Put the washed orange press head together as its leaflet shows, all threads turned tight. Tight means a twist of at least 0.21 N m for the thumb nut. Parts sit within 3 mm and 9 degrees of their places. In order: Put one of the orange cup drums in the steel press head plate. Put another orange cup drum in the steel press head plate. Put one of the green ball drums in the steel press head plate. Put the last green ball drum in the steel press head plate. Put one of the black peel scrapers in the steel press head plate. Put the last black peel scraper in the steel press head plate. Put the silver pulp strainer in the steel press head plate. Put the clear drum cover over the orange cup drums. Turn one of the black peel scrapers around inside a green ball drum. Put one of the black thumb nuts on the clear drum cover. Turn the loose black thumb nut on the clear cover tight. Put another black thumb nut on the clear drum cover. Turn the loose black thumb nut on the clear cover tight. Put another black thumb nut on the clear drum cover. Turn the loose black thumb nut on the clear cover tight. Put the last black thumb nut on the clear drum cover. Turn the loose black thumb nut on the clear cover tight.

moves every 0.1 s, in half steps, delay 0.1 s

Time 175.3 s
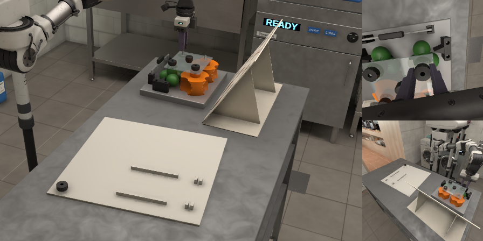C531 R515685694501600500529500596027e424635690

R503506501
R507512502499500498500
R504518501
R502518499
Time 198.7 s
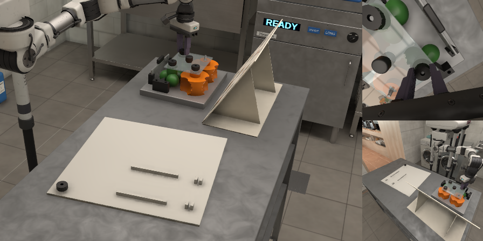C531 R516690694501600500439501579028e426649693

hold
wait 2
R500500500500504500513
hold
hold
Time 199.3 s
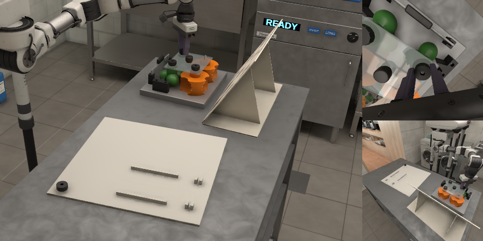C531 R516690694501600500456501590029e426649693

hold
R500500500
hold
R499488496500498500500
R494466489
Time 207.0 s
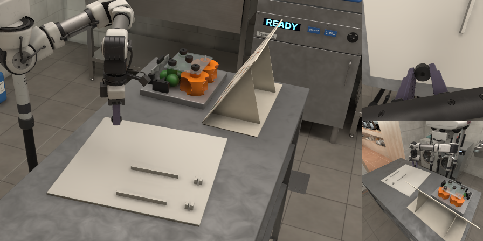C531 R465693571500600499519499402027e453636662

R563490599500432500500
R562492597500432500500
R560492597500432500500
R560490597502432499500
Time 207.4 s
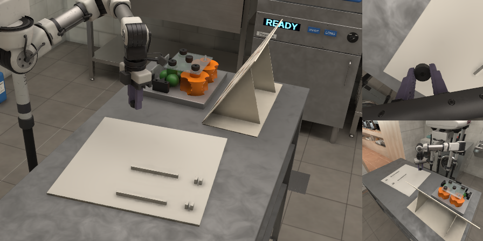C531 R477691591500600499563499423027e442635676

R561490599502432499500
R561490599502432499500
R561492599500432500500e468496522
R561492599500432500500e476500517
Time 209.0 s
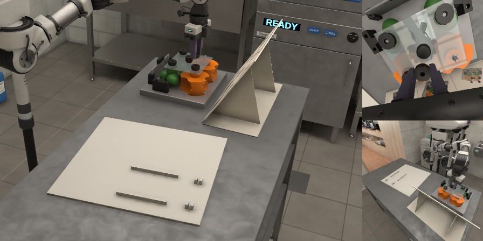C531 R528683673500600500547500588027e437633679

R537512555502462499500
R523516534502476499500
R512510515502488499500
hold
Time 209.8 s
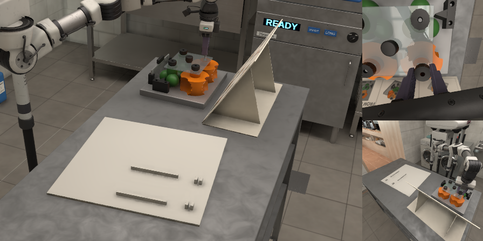C531 R536685686500600500517500598027e447639672

R504510494
R503514497
R502516499
R500516500
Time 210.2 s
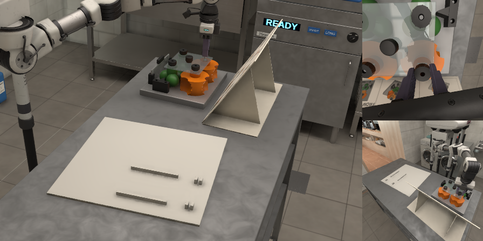C531 R537687686501600500517500598027e447639672

R500514500
R500510500
hold
hold
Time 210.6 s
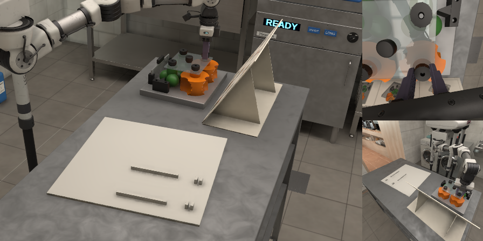C531 R537689686501600500517500598027e447640673

R500506500500548500500
R500506500500594500500
R500504500500616500500
R500504500500618500500
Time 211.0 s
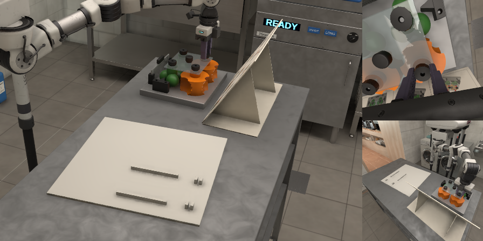C531 R537690686501600500555499583027e447641673

R500504500500620500500
R500504500500620500500
R500504500500620500500
R500504500500620500500
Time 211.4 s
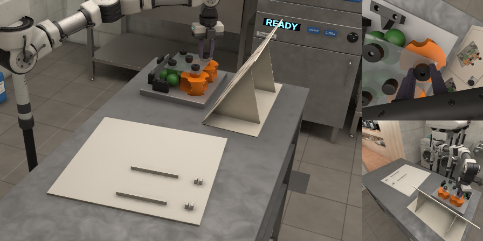C531 R537690686502600500599498515027e446642674

R500504500500620500500
R500504500500618500500
R502504499500618500500
R502504499500620500500
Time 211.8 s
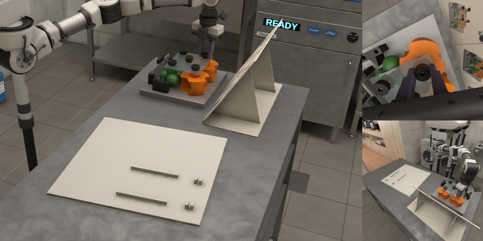C531 R537690686501600500578499437027e447643674

R502504499500620500500
R500504500500620500500
R502504499500620500500
R502504499500620500500
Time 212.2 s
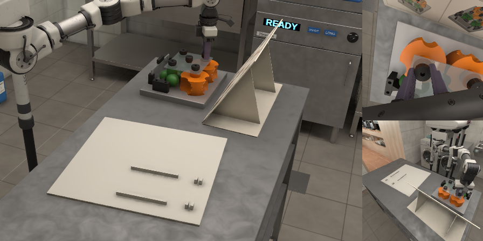C531 R537690686501600500505499400027e447644674

R502504499500620500500
R502504499500620500500
R502502499500618500500
R502502499500618500500
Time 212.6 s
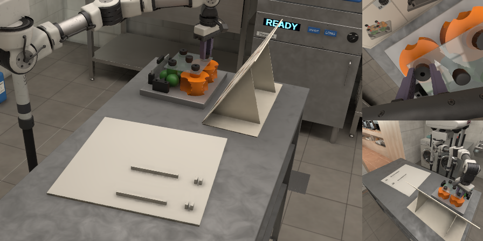C531 R537690686501600499429500430027e447645674

R502502499500620500500
R502502499500620500500
R502502499499620498500
R502502499499620498500
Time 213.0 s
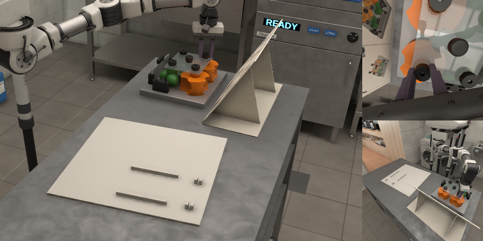C531 R536690686501600500400501505027e447646674

R502502499502620499500
R502502499502618499500
R502502499499618498500
R502502499500610500510
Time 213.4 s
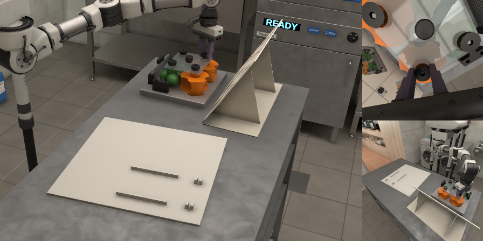C531 R536690686501600500437501578027e447646674

R502502499500572500500
R502502499499530498500
hold
hold
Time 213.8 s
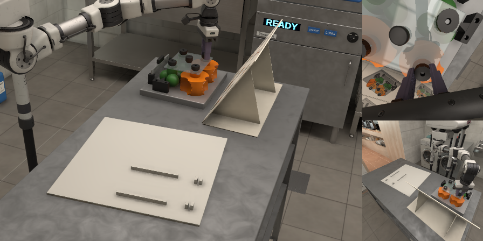C531 R537690686501600500476500597031e447647674

hold
R500500500500492500500
R500500500500452500500
R500500500500410500500
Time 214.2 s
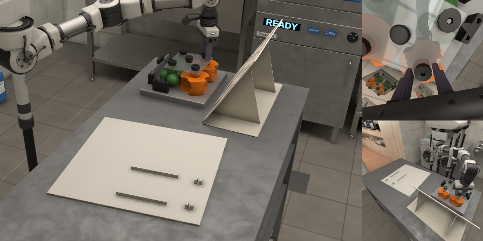C531 R537690685501600500471501596037e447647674

R498500501500388500500
R498500501500384500500
R500500500500382500500
R502500499500382500500
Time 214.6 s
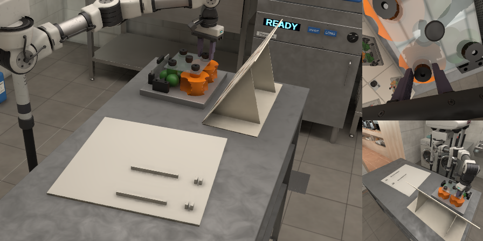C531 R536690686501600500412501547037e447646674

R500500500499382498500
R500498500499382498500
R499498503500382500500
R500500500498382501500
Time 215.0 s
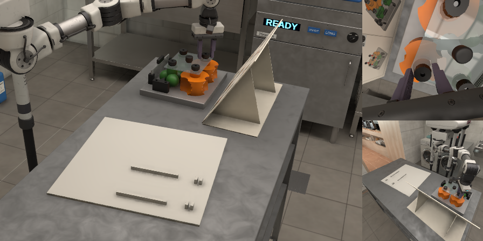C531 R537690686502600500406502466037e447646675

R500502500498382501500
R500500500500382500500
R500500500500382500500
R500500500500382500500
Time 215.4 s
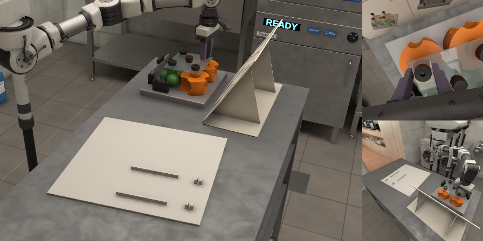C531 R537690686501600500462500407037e447645674

R500500500500382500500
R500500500500382500500
R500500500500382500500
R500500500500382500500
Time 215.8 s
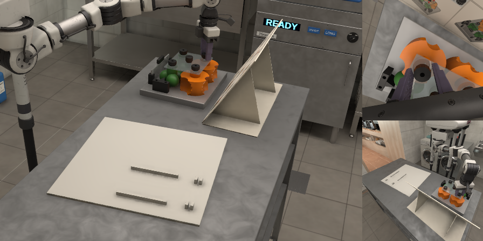C531 R537690686501600499543499410037e447644674

R500500500500382500500
R500500500500382500500
R500500500500382500500
R500500500500382500500
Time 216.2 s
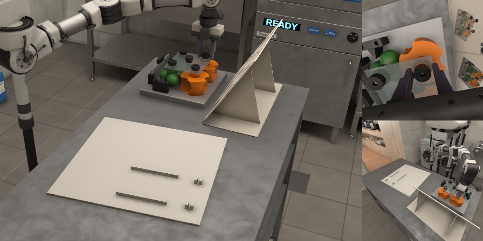C531 R537690686501600499596499472037e447643674

R500500500500382500500
R500500500500382500500
R500500500500382500500
R500500500500382500500
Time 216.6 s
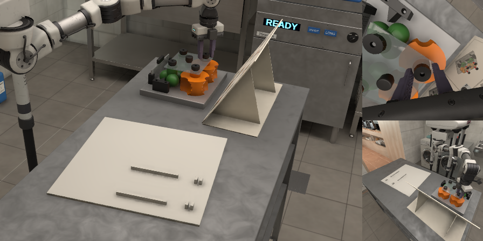C531 R537690686502600500585499552037e447642674

R500500500500382500500
R500500500500390500500
R500500500500428500500
hold
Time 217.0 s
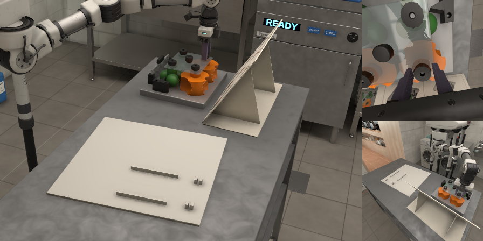C531 R537690686502600500523500597037e447641673

hold
R498500501498500501487
hold
R500500500500500500500
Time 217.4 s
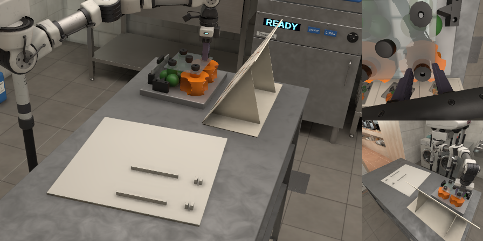C531 R537690686501600499517500598037e447641673

hold
hold
R500500500500500500491
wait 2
R500500500500546500500
R500500500500594500500
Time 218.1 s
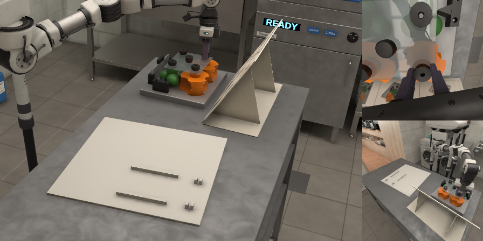C531 R537690686501600499517500598029e447641673

R500500500502616499500
R502500499500618500500
R502500499500618500500
R502500499499618498500
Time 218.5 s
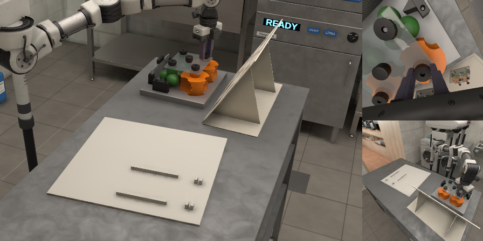C531 R537690686501600499578500562029e447642673

R500500500500618500500
R500500500500618500500
R502500499499618498500
R502500499499618498500
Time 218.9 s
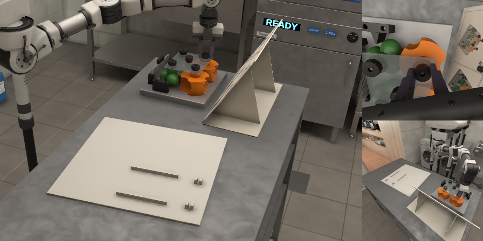C531 R537690686501600500599499483029e447643673

R502500499500618500500
R502500499499618498500
R502498499499618498500
R500498500500618500500
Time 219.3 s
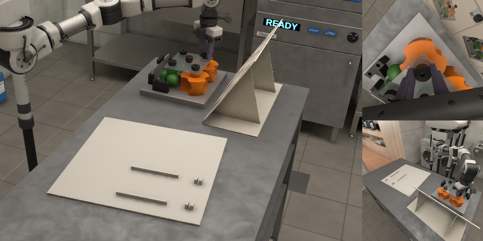C531 R537690686501600500554499416029e447644674

R502498499500618500500
R502498499500618500500
R502498499500620500500
R502498499500620500500
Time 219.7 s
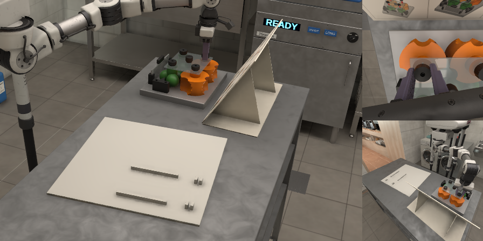C531 R537690686501600500474500404029e447645674

R502498499500618500500
R502498499500618500500
R502498499500618500500
R502498499500618500500
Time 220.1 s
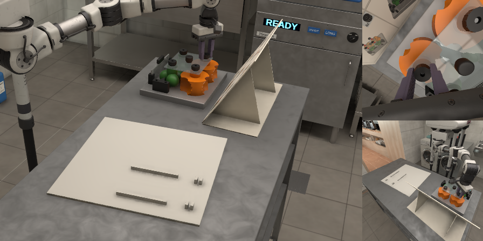C531 R537690686501600500411501455029e447646674

R502498499500618500500
R502498499500618500500
R502498499500618500500
R502498499500618500500
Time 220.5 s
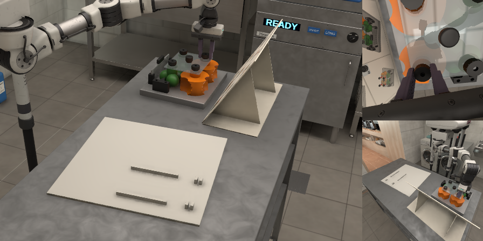C531 R536690686501600500407501536029e447646675

R502498499500618500500
R502498499500610500510
R502498499500572500508
R502498499500530500500
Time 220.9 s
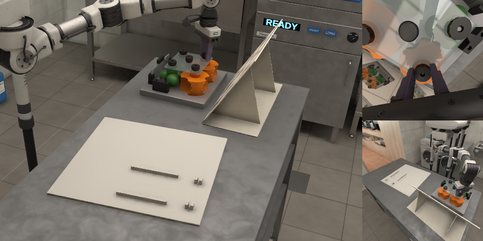C531 R536690686501600499463501593029e447647675

hold
hold
hold
R498500501500492500500
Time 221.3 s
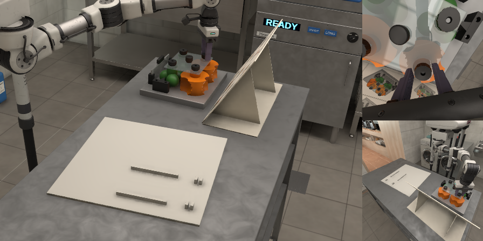C531 R537690685501600499476501597037e447647674

R500500500500452500500
R500500500500410500500
R500500500500388500500
R500500500500384500500
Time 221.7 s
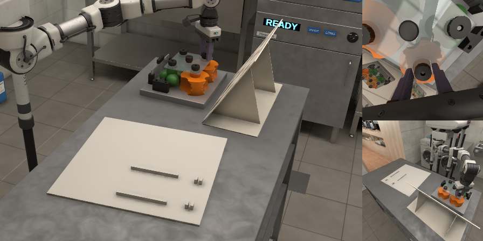C531 R537690685501600499447501585037e447647674

R500500500500382500500
R500500500500382500500
R500500500500382500500
R500498500500382500500
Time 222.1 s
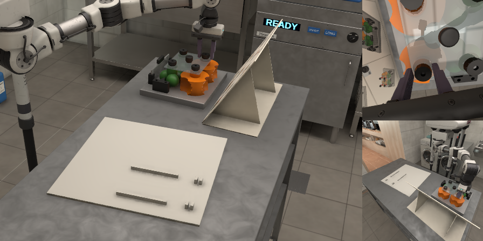C531 R537690685501600500402501518037e447646674

R500498500500382500500
R500500500500382500500
R500500500499382498500
R500500500499382498500
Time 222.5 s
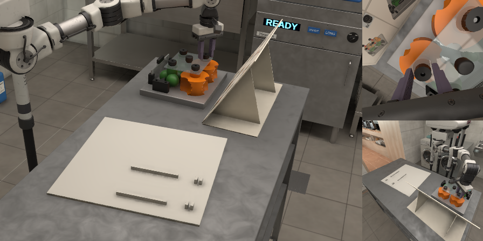C531 R537690686501600500421501439037e447645674

R498500501500382500500
R500502500500382500500
R500500500500382500500
R500500500500382500500
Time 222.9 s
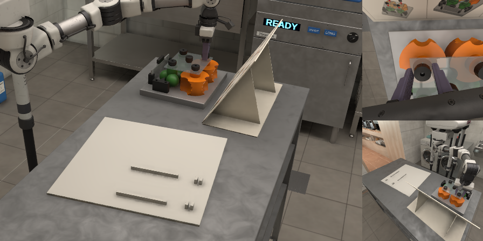C531 R537690685501600500493500400037e447645674

R500500500500382500500
R500500500500382500500
R500500500499382498500
R500500500499382498500
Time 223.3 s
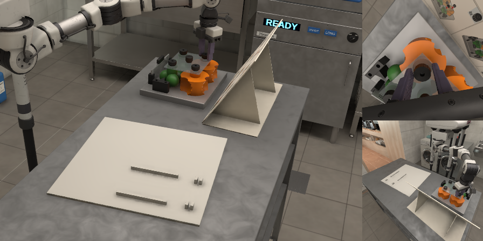C531 R537690686501600500569499428037e447644674

R500500500500382500500
R500500500498382501500
R500500500500382500500
R499500503500382500500
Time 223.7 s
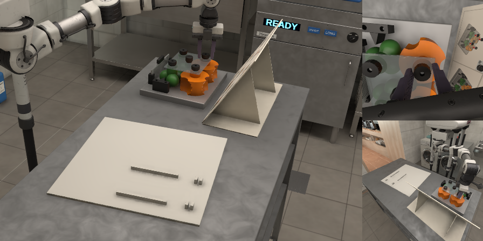C531 R537690685502600500600498503037e447643674

R500500500500382500500
R500500500500382500500
R500500500500382500500
R500500500498390501500
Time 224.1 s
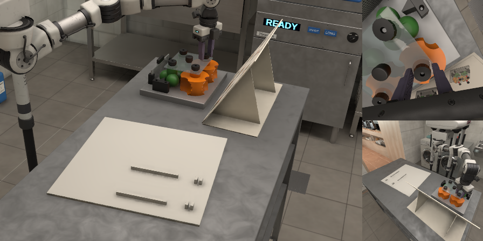C531 R537690686502600500565499576037e446642674

R500500500498428501500
hold
R500500500500496500500
R500500500500500500487
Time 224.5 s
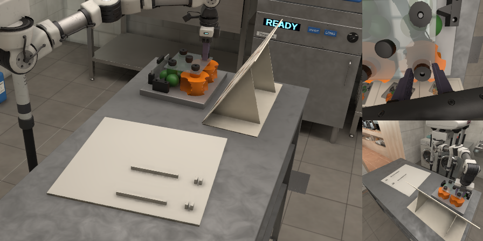C531 R537690686501600499517500598037e447641673

hold
hold
hold
R500500500500500500494
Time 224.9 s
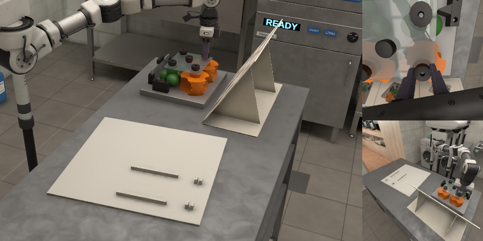C531 R537690686501600499517501598027e447641673

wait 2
R500500500502548499500
R500500500502594499500
R500500500502616499500
R500500500502616499500
